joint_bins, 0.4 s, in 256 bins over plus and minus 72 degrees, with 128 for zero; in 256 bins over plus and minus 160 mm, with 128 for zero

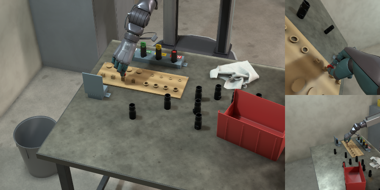R joints 4 77 264 -15 -40 -1, 884 -92 45, 0 -26 -97, 100 0 0, 0, tips 16 43 122, 16 61 122, 6 37 87, -9 31 77, -18 32 69. Torso joints 676. Base. Camera 2237 465 1192, -71 -25 -66, -31 95 -3

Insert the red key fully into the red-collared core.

128 129 127 128 127 127 1 128 133 126 128 124 127 128 128 126 128 127 126 129 127 124 128 128 128 128
